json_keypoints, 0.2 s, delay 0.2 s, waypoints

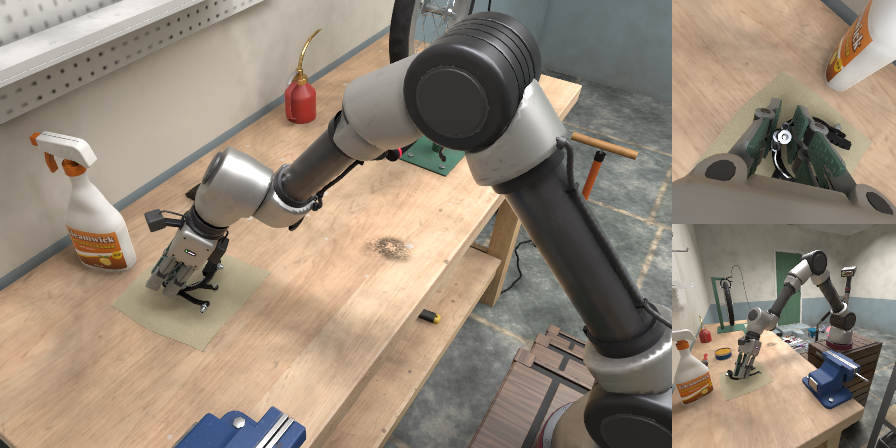R 387 -783 53, 33 -45 -83, -85 -52 -5, 19. Camera 763 -185 755, -62 -42 -67, -57 82 0
{"arm": {"points": [348.0, -727.9, 152.6, 404.1, -772.4, 54.3, 370.7, -792.7, 52.2]}}

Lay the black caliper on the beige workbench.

{"arm": {"points": [347.4, -728.4, 147.7, 395.1, -777.8, 48.7, 378.0, -788.2, 47.7]}}
